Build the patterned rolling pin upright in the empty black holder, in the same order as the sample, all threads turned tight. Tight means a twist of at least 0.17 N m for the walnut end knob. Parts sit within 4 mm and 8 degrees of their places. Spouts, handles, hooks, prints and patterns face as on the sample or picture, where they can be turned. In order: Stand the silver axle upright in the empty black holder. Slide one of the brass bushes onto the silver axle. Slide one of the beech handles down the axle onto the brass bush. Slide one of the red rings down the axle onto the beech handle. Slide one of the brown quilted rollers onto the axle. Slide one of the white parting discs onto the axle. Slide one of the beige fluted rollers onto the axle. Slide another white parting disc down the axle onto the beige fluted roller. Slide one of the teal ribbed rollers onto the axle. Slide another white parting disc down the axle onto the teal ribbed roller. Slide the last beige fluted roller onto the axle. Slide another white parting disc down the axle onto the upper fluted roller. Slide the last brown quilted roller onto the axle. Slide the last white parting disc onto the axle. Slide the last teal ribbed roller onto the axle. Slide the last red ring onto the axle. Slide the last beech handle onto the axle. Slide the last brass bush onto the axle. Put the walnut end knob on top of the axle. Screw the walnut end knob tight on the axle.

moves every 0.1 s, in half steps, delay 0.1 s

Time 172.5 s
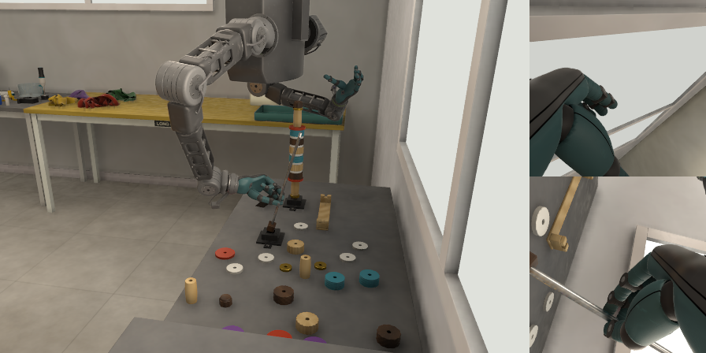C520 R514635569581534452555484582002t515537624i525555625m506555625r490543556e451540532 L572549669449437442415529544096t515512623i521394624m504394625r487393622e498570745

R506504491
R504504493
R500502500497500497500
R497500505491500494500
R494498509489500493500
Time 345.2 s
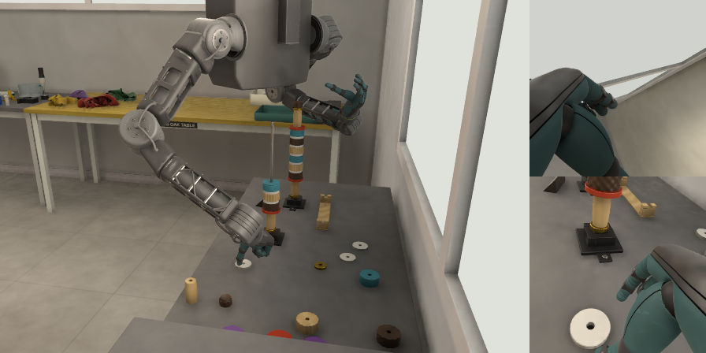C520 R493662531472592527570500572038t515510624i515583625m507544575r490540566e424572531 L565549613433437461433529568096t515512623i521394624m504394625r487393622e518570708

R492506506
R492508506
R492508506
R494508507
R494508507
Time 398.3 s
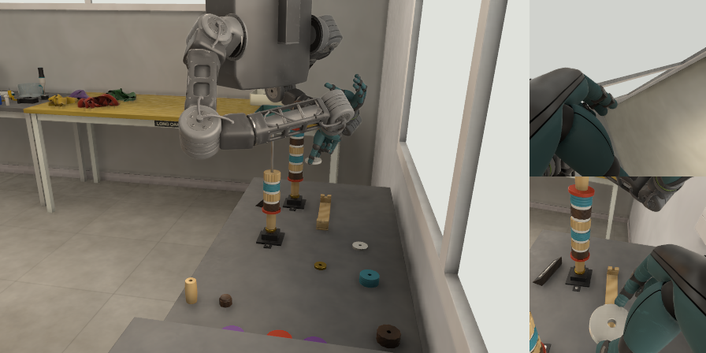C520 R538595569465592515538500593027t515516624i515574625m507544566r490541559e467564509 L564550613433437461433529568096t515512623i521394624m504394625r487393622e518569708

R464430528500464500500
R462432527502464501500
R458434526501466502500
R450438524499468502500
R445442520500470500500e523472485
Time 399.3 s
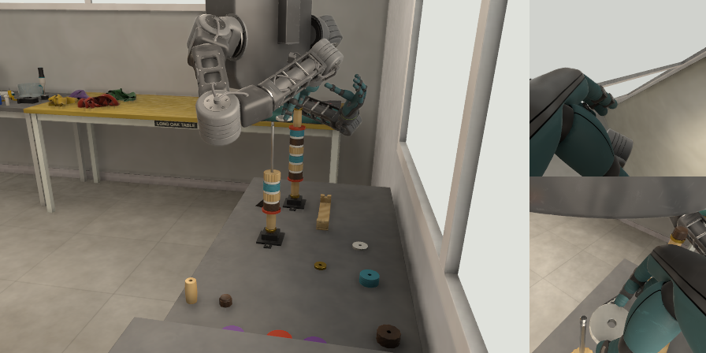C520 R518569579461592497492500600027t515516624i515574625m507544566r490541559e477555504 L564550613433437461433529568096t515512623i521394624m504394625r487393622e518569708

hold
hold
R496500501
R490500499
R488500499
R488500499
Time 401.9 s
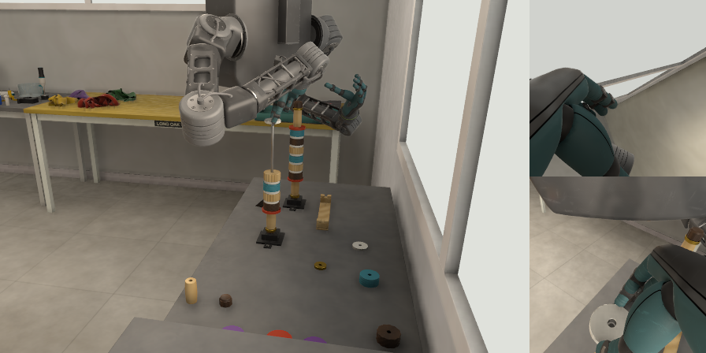C520 R509571578462592497493501600027t515516624i515574625m507544566r490541559e467555503 L564550613433437461433529568096t515512623i521394624m504394625r487393622e518569708

R500506500
R500508500
hold
hold
R500500500
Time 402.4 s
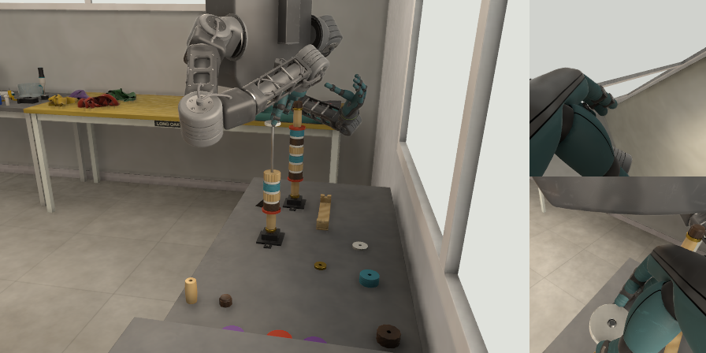C520 R509573578462592497493501600027t515516624i515574625m507544566r490541559e467556503 L564550613433437461433529568096t515512623i521394624m504394625r487393622e518569708

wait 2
R500508500
R500518500
R500534500
R500546500
R500562500
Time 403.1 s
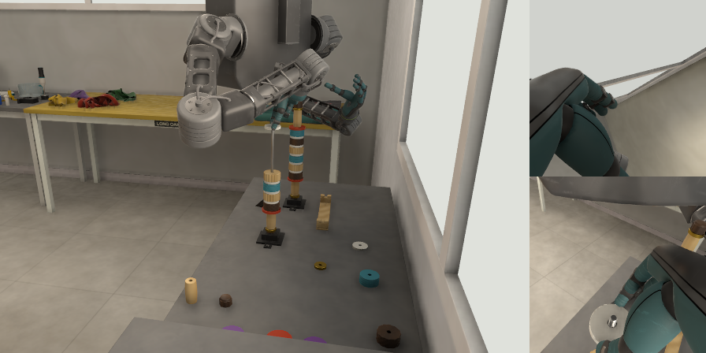C520 R509578579462592497493501600027t515516624i515574625m507544566r490541559e464558504 L564550613433437461433529568096t515512623i521394624m504394625r487393622e518570708

R500576500
R500582500
R500580500
R500572500
R500562500
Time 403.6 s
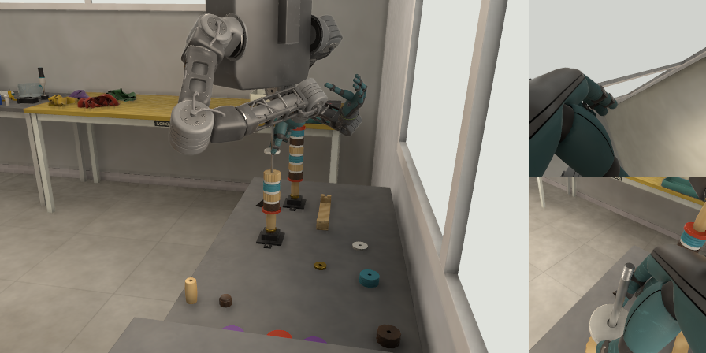C520 R509598578462592497493500600027t515516624i515574625m507544566r490541559e459563508 L564550613433437461433529568096t515512623i521394624m504394625r487393622e518570708

R500550500t501507499i500495499
R500540500
R500526500
R500514500
R500506500
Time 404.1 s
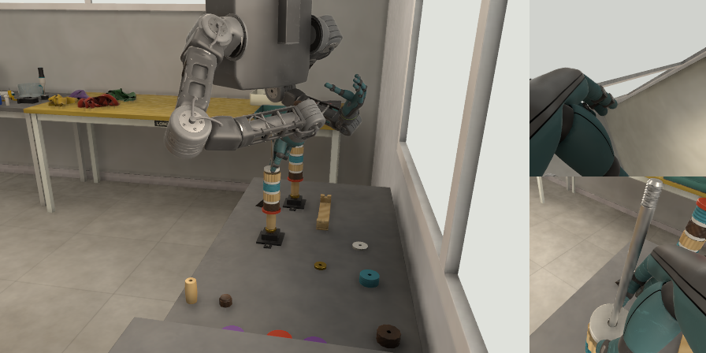C520 R509609578462592497493501600027t516517624i514574625m507544566r490541559e457565510 L564550613433437461433529568096t515512623i521394624m504394625r487393622e518569708

hold
hold
Rt501505500i501495500
Rt500502500i500498500
Rt500499500i500501500
Rt500497500i500503500
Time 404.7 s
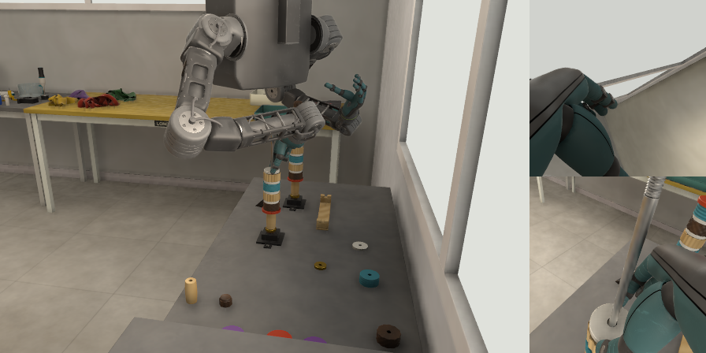C520 R509610578462592497493501600028t516516624i514575625m507544566r490541559e457565510 L564550613433437461433529568096t515512623i521394624m504394625r487393622e518569708

Rt500495500i500505500
Rt500486500i500515500m500500503r500499502
Rt499478500i500524500m500500505r500499504
Rt500481500i501522499m500500506r500499505
Rm500500505r500500504
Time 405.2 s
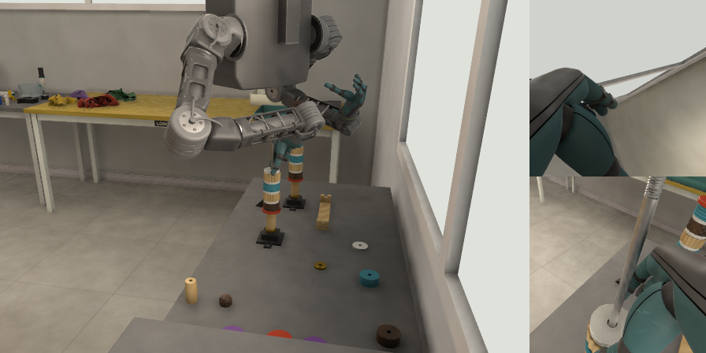C520 R509610578462592497493501600057t515498625i514596626m507544570r490540562e457565510 L564550613433437461433529568096t515512623i521394624m504394625r487393622e518569708

Rt500493498i501506498r500500503
hold
hold
hold
hold
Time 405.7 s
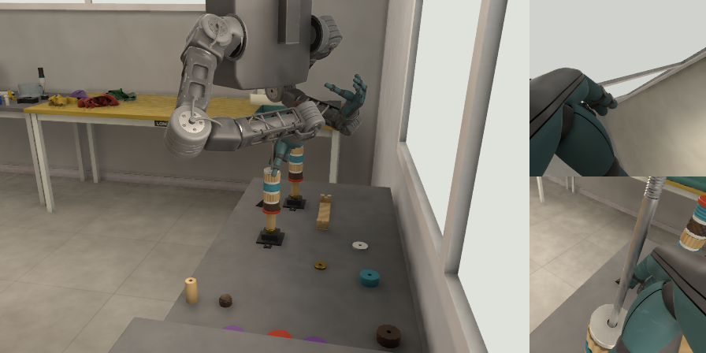C520 R509610578462592497493501600070t515488623i515602625m507544574r490540566e457565510 L564550613433437461433529568096t515512623i521394624m504394625r487393622e518569708

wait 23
R523496500500502500500t500515502i500490501
R545492495500508500500t500518502i500488501
R560494483500518500500
R562500471500528500500t500502500i500501500
R551506464500534500500t500511500i500490500m500500499r500500498
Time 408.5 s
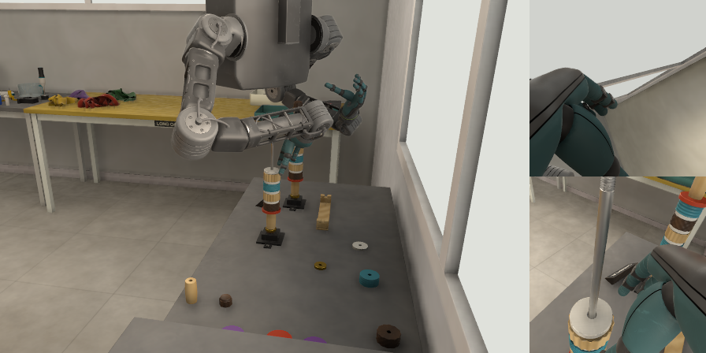C520 R519609576462592500502501600047t515504625i515591626m507544574r490540566e462566510 L564549613433437461433529568096t515512623i521394624m504394625r487393622e518569708

R539508463500536500500t500502500i500498500m500500501r499500500
R529510462500536500500i500499499r500500501
R525512461500536500500t500501500i500501500m500500501r500500501
R523514459500536500500t500512499i500489500m500500498r500500498
R522514458499536498500t500499500i500498500m499500500r500501500
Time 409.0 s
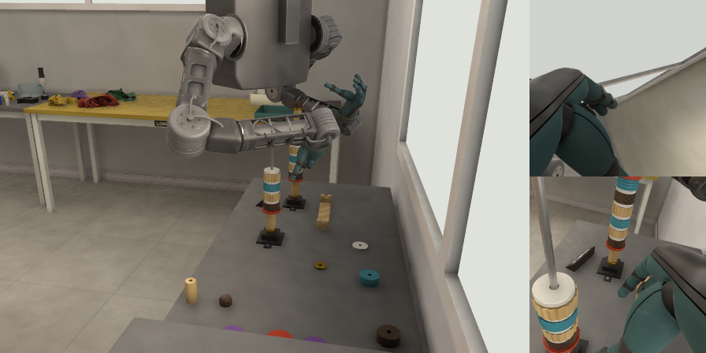C520 R528611566464592513535501594042t515508625i515588626m507544575r490540566e455564509 L564550613433437461433529568096t515512623i521394624m504394625r487393622e518569708

R517514459499534498500t500505500i500493500m500500499r500500499
R516514457500534500500t500492500i500506499m500500501r500500501
R516516457500536500500e472486497
R516516457500536500500r500500501e472486497
R514516454500534500500
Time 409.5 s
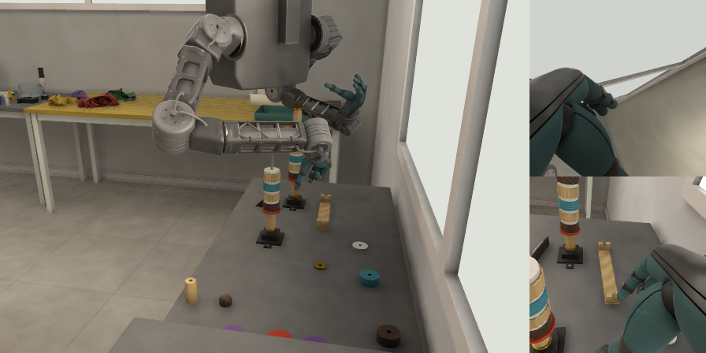C520 R533615555470592524564501577042t515508625i515586625m506543574r490540566e447561509 L564549613433437461433529568096t515512623i521394624m504394625r487393622e518569708

R514516454500534500500
R516516455501536498500
R515518452501536498500
R515520450500534500500
R516520448500536500500
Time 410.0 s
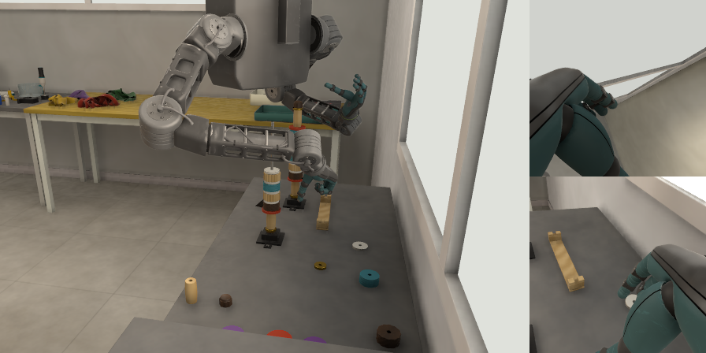C520 R538620543480592533585500552044t515506625i515588625m506544574r490540566e441559509 L564550613433437461433529568096t515512623i521394624m504394625r487393622e518569708

R518520449500536500500
R516520446500534500500
R519520445498534499500
R519522443498536499500
R519522443500536500500
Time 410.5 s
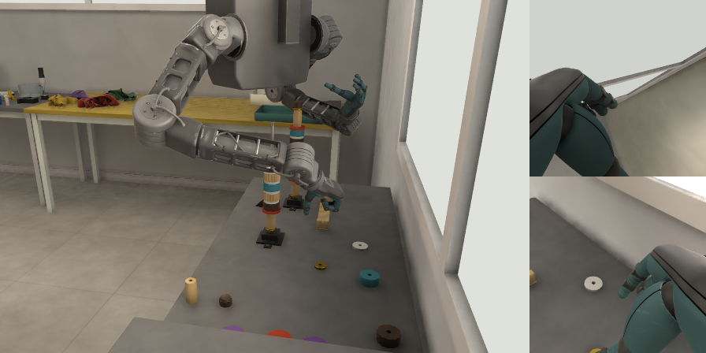C520 R543625528491592537598501522044t515506625i515588625m506544574r490540566e438559510 L564550613433437461433529568096t515512623i521394624m504394625r487393622e518569708

R519520445501532498500
R511512466501520498500
hold
R500500500
hold
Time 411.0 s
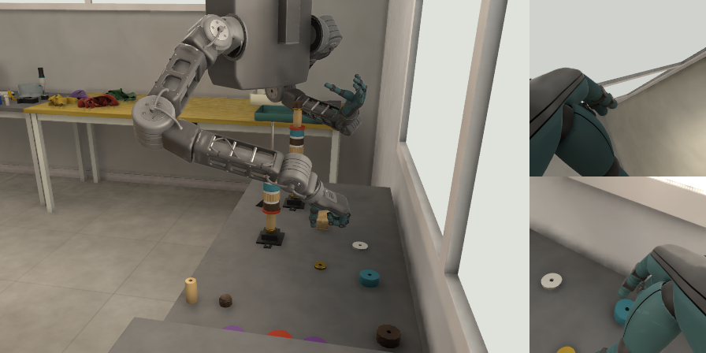C520 R546629519499592539600500503044t515506625i515588625m506544574r490540566e438560511 L564550613433437461433529568096t515512623i521394624m504394625r487393622e518569708

R501502496498502499500
R509510475499516502500
R514520454499530502500
R520524441500536500500e506502500
R518524441501536498500
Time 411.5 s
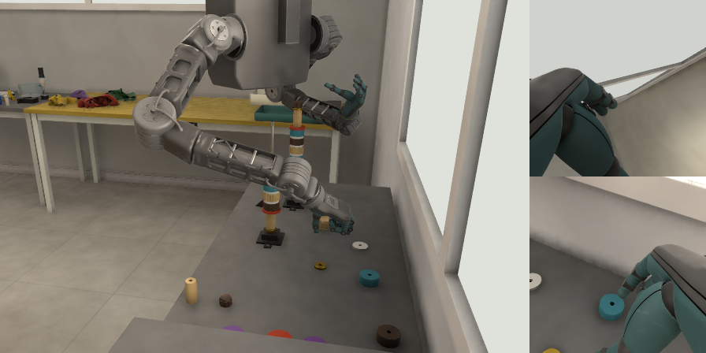C520 R549632511505592538599501485044t515506625i515588625m506544574r490540566e439561511 L564549613433437461433529568096t515512623i521394624m504394625r487393622e518569708

R518522439500534500500
R517522443498534499500
R519522443498536499500
R519522445500536500500
R518520447500536500500
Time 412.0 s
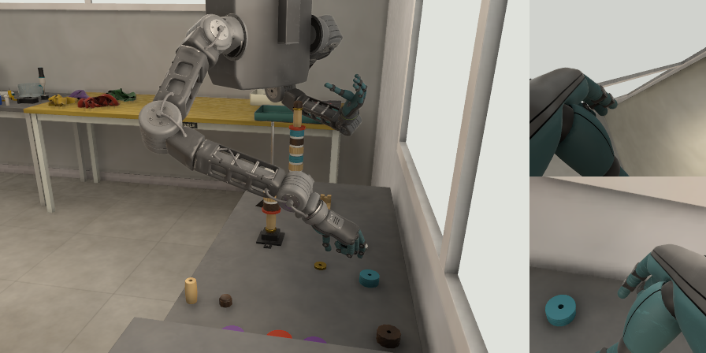C520 R554638495518592534589500454044t515506625i515588625m506544574r490540566e443564512 L564550613433437461433529568096t515512623i521394624m504394625r487393622e518569708

R516520448498536499500
R515522450498536499500
R515520450498536499500
R515520452500536500500
R515520452500536500500
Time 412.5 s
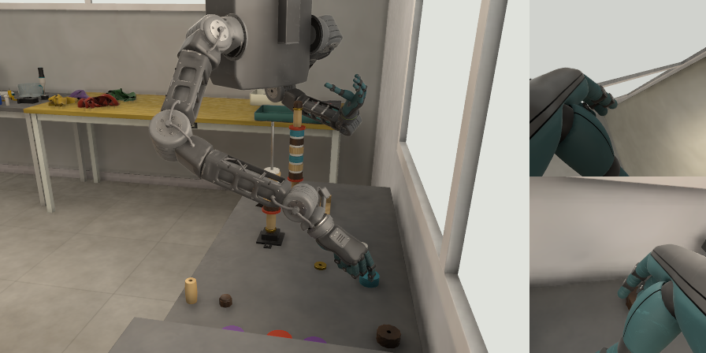C520 R559644481528592526569500427044t515506625i515588625m506544574r490540566e448571516 L564550613433437461433529568096t515512623i521394624m504394625r487393622e518569708

R515520452498536499500
R514522454498536499500
R514522456500536500500
R514522456500536500500
R514524456498536499500
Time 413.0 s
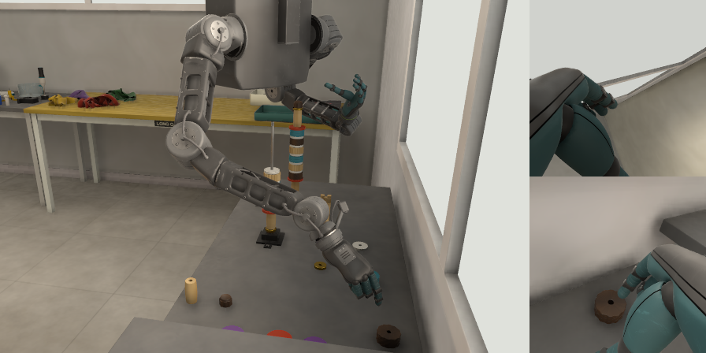C520 R563649468536592516541500409044t515506625i515588625m506544574r490540566e459579523 L564550613433437461433529568096t515512623i521394624m504394625r487393622e518569708

R515526459498534499500
R515530459500534500500
R515532460499534502500
R509532473498526501500
R506526485498514499500
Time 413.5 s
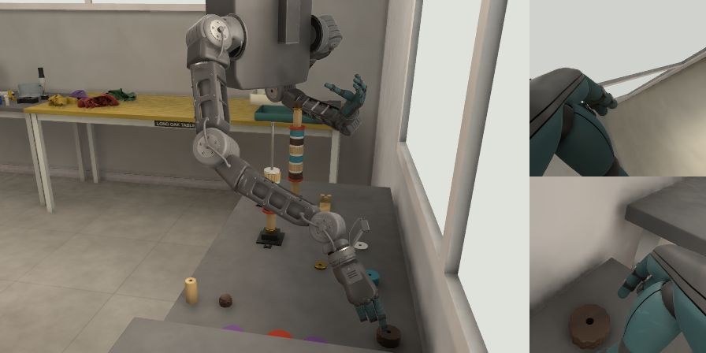C520 R566657457539592504513499401044t515506625i515588625m506544574r490540566e475582529 L564549613433437461433529568096t515512623i521394624m504394625r487393622e518569708

R500518494500506500500
hold
hold
hold
R508504500
R516510502
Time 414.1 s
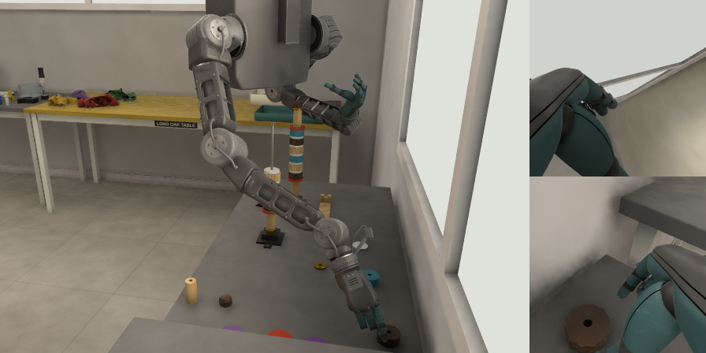C520 R566659456539592503510499400044t515506625i515588625m506544574r490540566e478582530 L564550613433437461433529568096t515512623i521394624m504394625r487393622e518569708

R526516503
R528522503
R526524503
R518522503
R510518503
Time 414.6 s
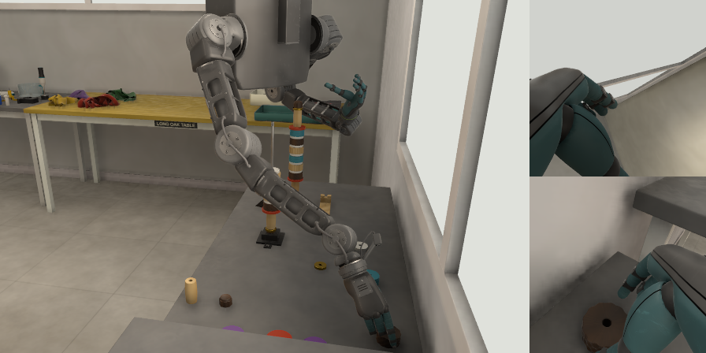C520 R573665456539592503510499401044t515506625i515588625m506544574r490540566e489579530 L564549613433437461433529568096t515512623i521394624m504394625r487393622e518569708

R504512501
R500506500
hold
hold
R500500500
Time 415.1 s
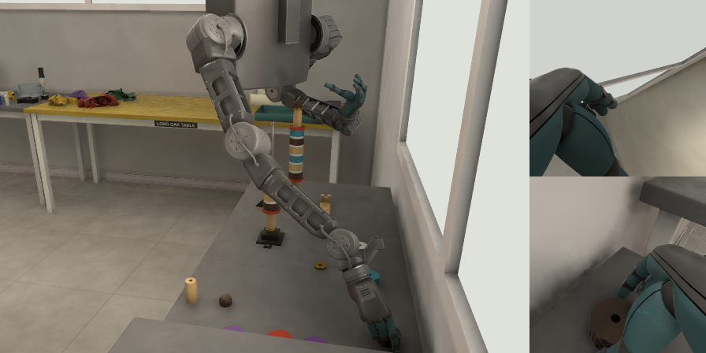C520 R574667457539592503510499401044t515506625i515588625m506544574r490540566e492578530 L564550613433437461433529568096t515512623i521394624m504394625r487393622e518569708

Rt500505500i500494500
hold
Ri500494500
Rt500504500i500494500
hold
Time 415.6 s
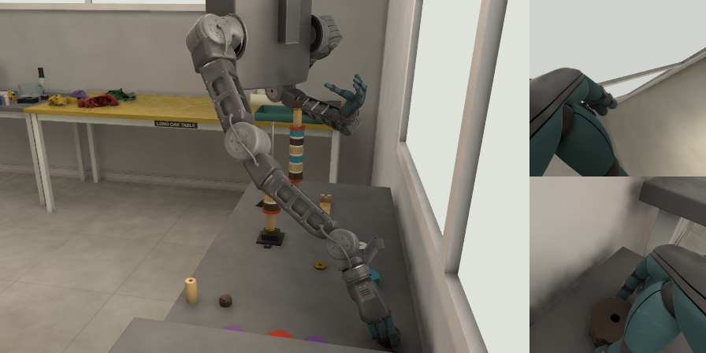C520 R574667457539592503510499400035t515511625i515580625m506544574r490540566e492578530 L564550613433437461433529568096t515512623i521394624m504394625r487393622e518569708

Rt500503500i500495500
Rt500503500i500495500
Rt500501500i500498500
Rt500506499i500494499m500500498r500500498
Rt501511499i501490499m500500497r500500497
Rm500500497
Rt500513499i501488499m500500497r500500497
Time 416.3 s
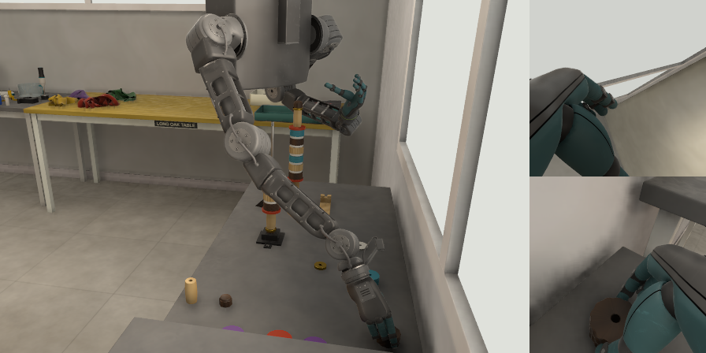C520 R574667457539592503510499400031t515514624i515576625m506544572r490540563e492578530 L564550613433437461433529568096t515512623i521394624m504394625r487393622e518569708

Ri501488498m500500497r500500497
Rm500500497
Rm500500497r500500497
R500498500
R498482501499498502500t501513498m500500497r500501497
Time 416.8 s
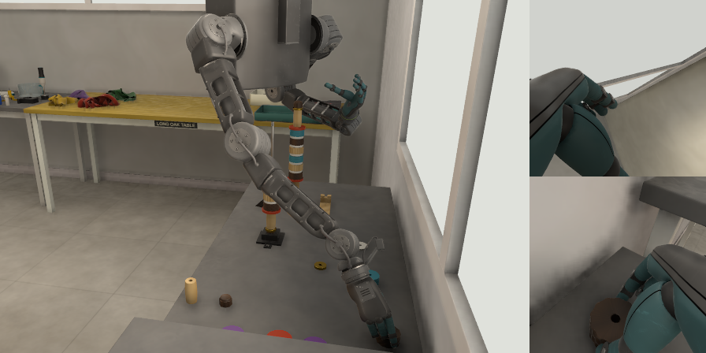C520 R574667457539592503510499400031t515514625i515576625m506544567r490541559e492578530 L564550613433437461433529568096t515512623i521394624m504394625r487393622e518569708

R494464507499492502500
R486450515500480500500m500500497r500501498e417516484
R479444525501470498500e403508474
R477448533500464500500
R478454536500462500500t501512499m500501499r500501499
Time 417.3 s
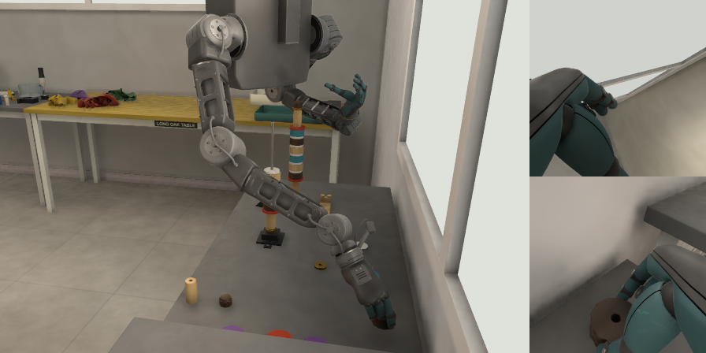C520 R570654462537592510529499404030t515514624i515576625m506544564r490542557e472581526 L564550613433437461433529568096t515512623i521394624m504394625r487393622e518569708

R480460536502464499500
R478464536502464499500
R478466537502462501500
R478466537500462500500
R480464538501464498500
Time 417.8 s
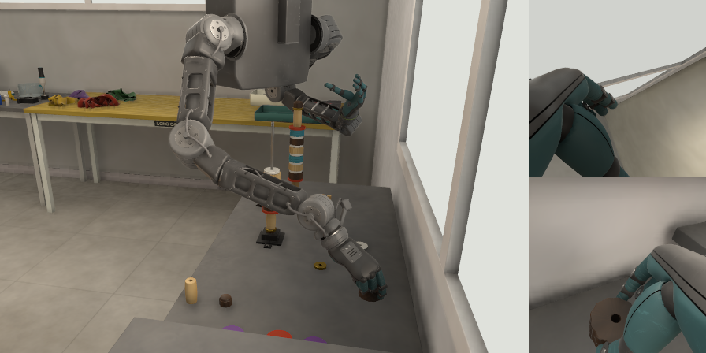C520 R564645473531592522560499420031t515514624i515576625m506545563r490543556e455574519 L564550613433437461433529568096t515512623i521394624m504394625r487393622e518569708

R479466540502464499500
R479466540502464501500
R479464540500464500500
R480464544500464500500
R479464546502464501500
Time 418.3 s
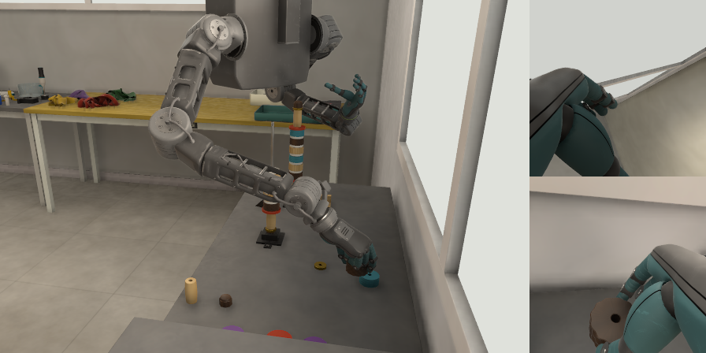C520 R558635485522592531582499443031t515514624i515576625m506545563r490543556e446566513 L564550613433437461433529568096t515512623i521394624m504394625r487393622e518569708

R481462549502464501500
R480460551501464498500
R479458556500464500500
R478456558502464501500
R480454561502464501500
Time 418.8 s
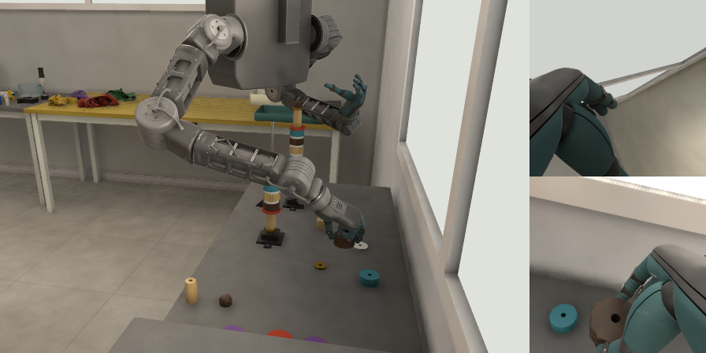C520 R552624500510592537596500474031t515514624i515576625m506545563r490543556e439559510 L564550613433437461433529568096t515512623i521394624m504394625r487393622e518569708

R479452563502464501500
R480450567502464501500e489476489
R482450568502466501500
R482448568500466500500
R482450566500466500500
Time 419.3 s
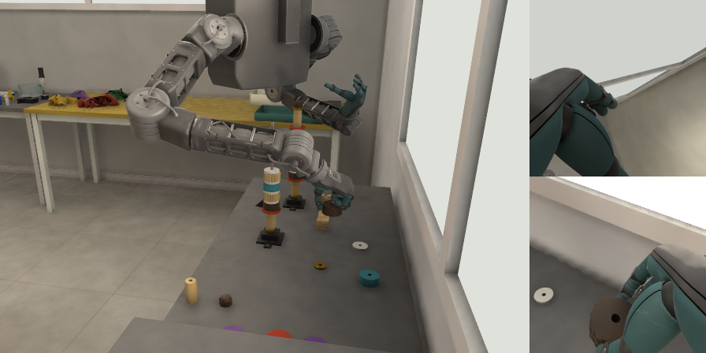C520 R546611518498592538600500506031t515514624i515576625m506545563r490543556e436554508 L564550613433437461433529568096t515512623i521394624m504394625r487393622e518569708

R489468541502478501500
R496490514t502513498r500501500
hold
hold
R492480529500486500500
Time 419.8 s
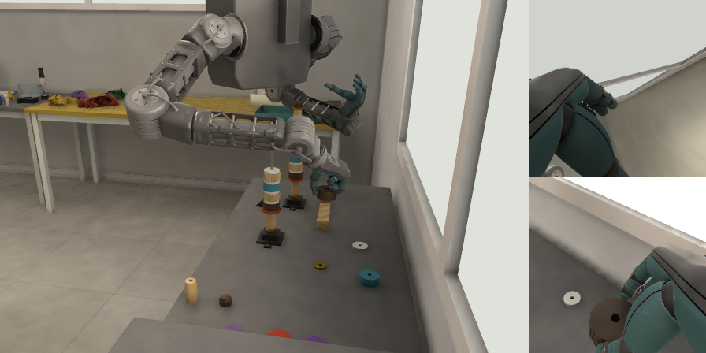C520 R545607523494592539599500516031t516514624i515576625m506545563r490543556e436553507 L564550613433437461433529568096t515512623i521394624m504394625r487393622e518569708

R483458557500470500500
R480448569500464500500
R482450568500464500500
R485454564500464500500
R485456562500464500500
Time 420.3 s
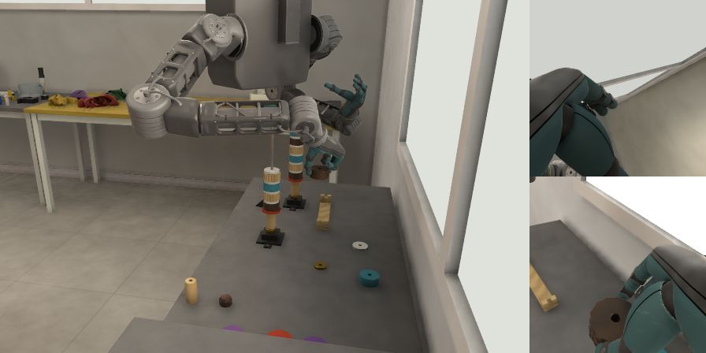C520 R540595540483592535589500545031t516514624i515576625m506545563r490544556e439552506 L564550613433437461433529568096t515512623i521394624m504394625r487393622e518569708

R485458558500464500500
R485458556502466501500
R486462552502464501500
R487466548500464500500
R488468546500464500500
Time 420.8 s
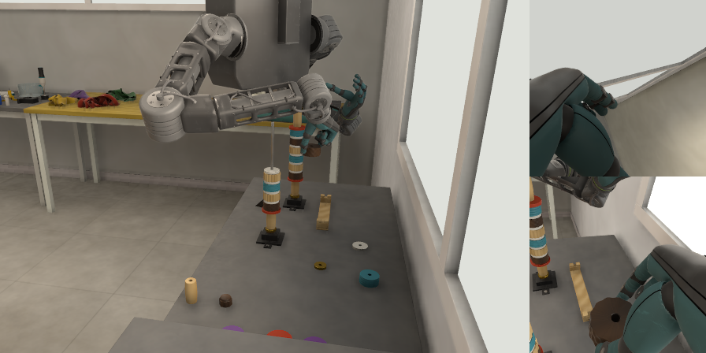C520 R535584555472592527570500572031t516514624i515576625m506545563r490544556e448554504 L564550613433437461433529568096t515512623i521394624m504394625r487393622e518569708

R486470544499466502500
R487470542499466502500
R485470541500464500500
R485472540502464501500t500512499
R484474537502464501500
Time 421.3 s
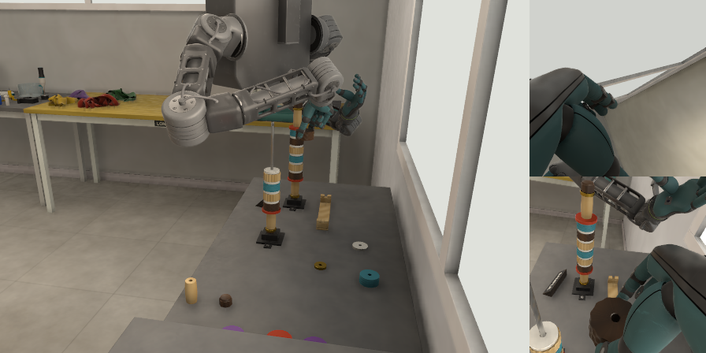C520 R531577566465592516542500591031t516514624i515576625m506545563r490544556e461556503 L564550613433437461433529568096t515512623i521394624m504394625r487393622e518569708

R484476537500464500500
R482478537500466500500
R481478534500466500500
R479478532500464500500
R473478532500464500500e547494504
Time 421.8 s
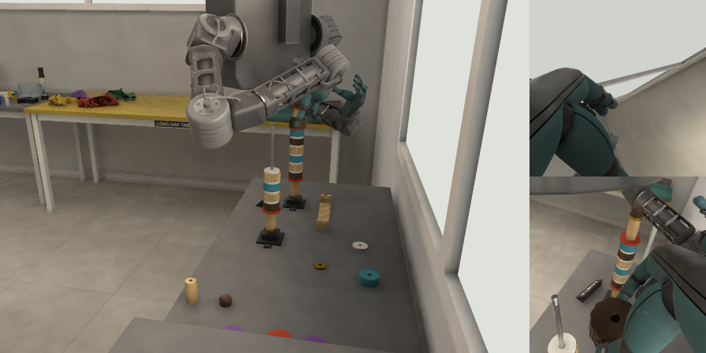C520 R526570575461592504510500599031t515514624i515576625m506545563r490544556e474557505 L564550613433437461433529568096t515512623i521394624m504394625r487393622e518569708

R469480529500466500500
R466486518499476502500
R468490510499486502500
R481496503500494500500
hold
